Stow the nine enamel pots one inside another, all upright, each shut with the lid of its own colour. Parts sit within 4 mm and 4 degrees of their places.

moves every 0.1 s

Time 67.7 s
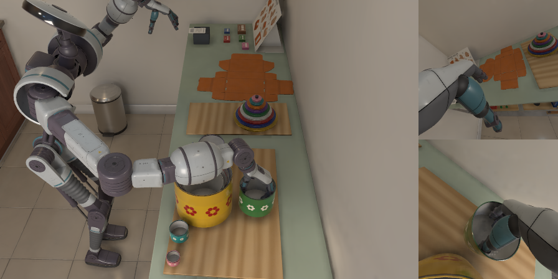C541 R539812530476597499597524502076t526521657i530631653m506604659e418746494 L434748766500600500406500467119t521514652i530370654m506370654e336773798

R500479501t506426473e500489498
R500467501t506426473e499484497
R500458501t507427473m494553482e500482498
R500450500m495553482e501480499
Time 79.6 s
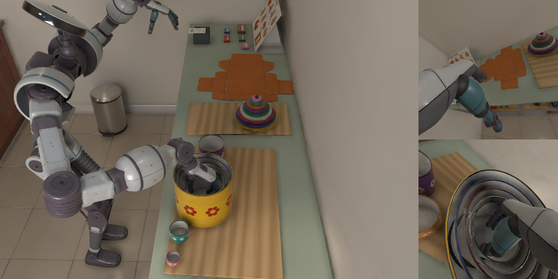C541 R485818537479598496598521498050t521523653i530594655m506594655e381743469 L434748766500600500406500467119t521514652i530370654m506370654e337773798

R500475501t501495500
R501456500m499503500
R500446500
R500441500t500501500m500499500e500481499
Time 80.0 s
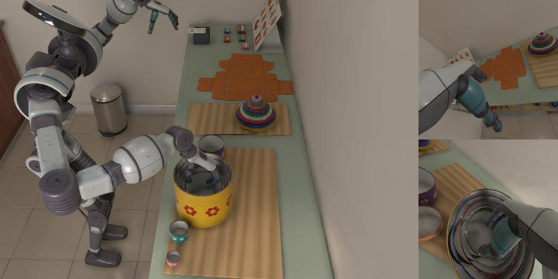C541 R485799538479598496598521499056t522518653i530594655m505597655e380739468 L434748766500600500406500467119t521514652i530370654m506370654e337773798

R500445500t500503500
R500455499m501498500
R500469500t499502500
R500483500m500499500
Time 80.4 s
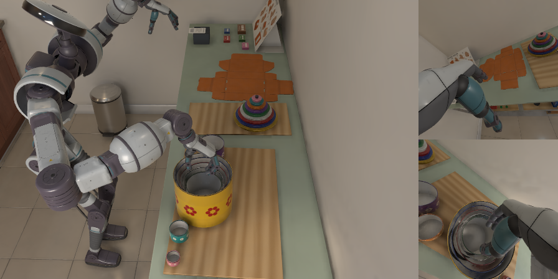C541 R485784537479598496598521499053t522521653i530594655m506595655e381734468 L434748766500600500406500467119t521514652i530370654m506370654e337773798

hold
hold
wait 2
Rt500499500i500502500m500499499
Rt500492501i498511502m500487494
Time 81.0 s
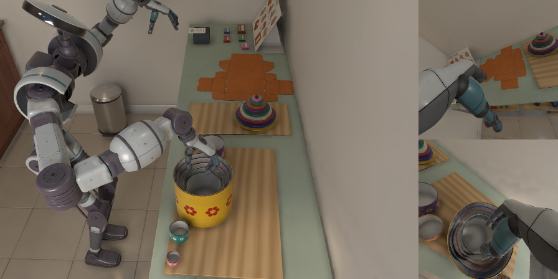C541 R485782537479598496598521499052t521522653i530594655m506594655e381733469 L434748766500600500406500467119t521514652i530370654m506370654e337773798

Rt500479501i495523501m501472476
Rt500470499i493526499m502464454
Rt501476499i494523497m502475448
Rt500483497i496514497m501489468
